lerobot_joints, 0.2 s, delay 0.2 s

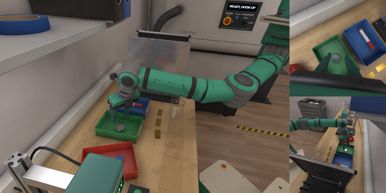R joints -106 83 78 59 -91 -82 43, 289 754 74, 33 4 -94, 10 -99 -1, 58. Camera -270 986 588, 70 -46 -55, -53 -85 4
{"j1.pos": -106.2, "j2.pos": 83.2, "j3.pos": 78.2, "j4.pos": 58.6, "j5.pos": -91.0, "j6.pos": -81.9, "j7.pos": 43.4, "grip.pos": 45}

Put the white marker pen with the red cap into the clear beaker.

{"j1.pos": -103.9, "j2.pos": 85.1, "j3.pos": 79.8, "j4.pos": 67.1, "j5.pos": -87.0, "j6.pos": -82.2, "j7.pos": 18.2, "grip.pos": 35}
